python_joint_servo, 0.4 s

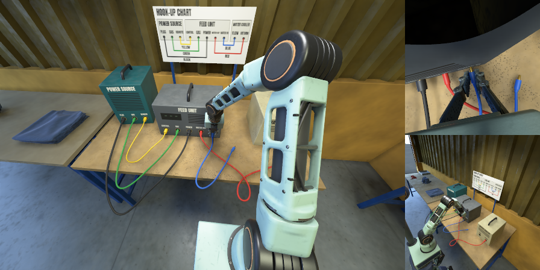R joints 3 36 25 106 -43 28 50, 581 135 69, 32 1 -95, 2 -100 0, 15. Torso joints 345. Base. Camera 0 143 662, 69 7 -72, 10 -100 0
arm.servo_j([0.055, 0.632, 0.430, 1.852, -0.745, 0.487, 0.868])
arm.gripper.move(0.015)
torso.move(0.345)
base.move(0.000, 0.000, 0.000)

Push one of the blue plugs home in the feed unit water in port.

arm.servo_j([0.057, 0.634, 0.433, 1.846, -0.743, 0.490, 0.864])
arm.gripper.move(0.000)
